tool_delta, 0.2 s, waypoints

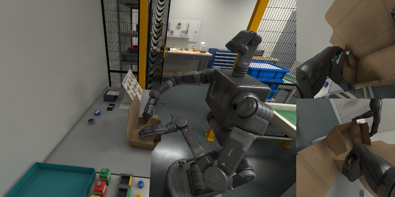R 9 675 832, -47 88 -4, 9 0 -100, 0, tips 18 36 106, 19 50 108, 7 45 63, -10 43 56, -22 42 51. L 41 630 609, -47 88 -3, 88 48 6, 96, tips 11 26 114, 21 -115 118, 4 -117 119, -12 -117 115, -28 -114 95. Base. Camera 1523, 3 49 87, 100 -5 0

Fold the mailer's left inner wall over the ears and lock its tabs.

R502500502500501500501t500513494i504484486m500499501r500500500l501499501 L514501499500490482500t504487507i500507503m500504501r500506504l500505504 B500500500
